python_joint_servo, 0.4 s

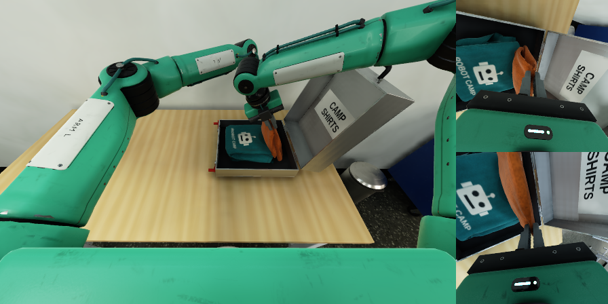R joints 120 21 -120 104 101 -95 73, 557 -159 218, 7 -50 -86, -2 -86 50, 7. L joints 97 -1 -96 51 -59 69 46, 705 -157 216, -6 -50 -86, -1 -86 50, 7. Torso joints 593. Base. Head 0 50. Camera 134 -1 579, 64 0 -77, 0 -100 0
right.servo_j([2.088, 0.358, -2.088, 1.807, 1.761, -1.663, 1.275])
right.gripper.move(0.007)
left.servo_j([1.690, -0.011, -1.672, 0.898, -1.023, 1.198, 0.800])
left.gripper.move(0.007)
torso.move(0.593)
base.move(0.000, 0.000, 0.000)
head.move(0.002, 0.874)

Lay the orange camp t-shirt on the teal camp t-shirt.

right.servo_j([2.033, 0.248, -2.101, 1.756, 1.752, -1.641, 1.333])
right.gripper.move(0.006)
left.servo_j([1.646, 0.091, -1.681, 1.005, -1.039, 1.144, 0.780])
left.gripper.move(0.005)
torso.move(0.594)
